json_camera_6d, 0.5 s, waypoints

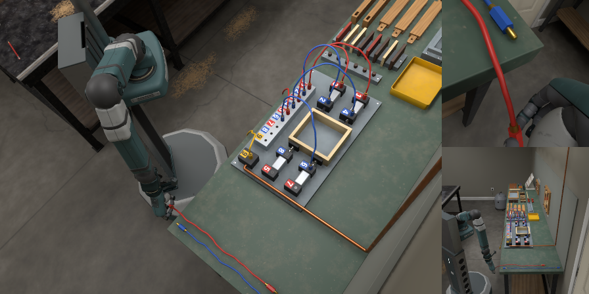R -190 237 1451, 40 17 90, -22 97 -8, 3, tips 18 32 106, 18 57 108, 6 44 73. Base. Camera 2100, -16 -47 -87
{"arm": {"position": [-0.190, 0.237, 1.451], "rotation": [0.890, 0.170, -0.423, -0.223, 0.972, -0.080], "gripper": 0.003, "thumb": [0.018, 0.032, 0.106], "index": [0.018, 0.057, 0.108], "middle": [0.006, 0.044, 0.073]}, "base": [0.000, 0.000, 0.000]}

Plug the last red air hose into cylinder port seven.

{"arm": {"position": [-0.191, 0.238, 1.452], "rotation": [0.888, 0.173, -0.426, -0.229, 0.970, -0.083], "gripper": 0.000, "thumb": [0.018, 0.038, 0.104], "index": [0.019, 0.051, 0.105], "middle": [0.006, 0.044, 0.067]}, "base": [0.000, 0.000, 0.001]}
